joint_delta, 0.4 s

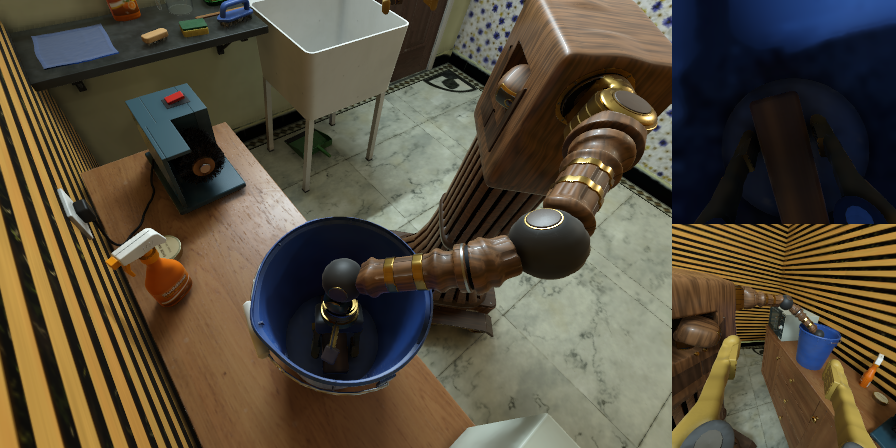R joints 143 20 10 101 -125 88 -129, 408 -88 419, -33 94 -7, 94 32 -8, 100. L joints 95 63 50 69 88 62 111, 452 600 35, -5 27 -96, 98 19 0, 64. Torso joints 430. Camera 482 793 745, 1 -58 -82, -99 -14 8

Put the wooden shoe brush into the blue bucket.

L516508501510497514499508
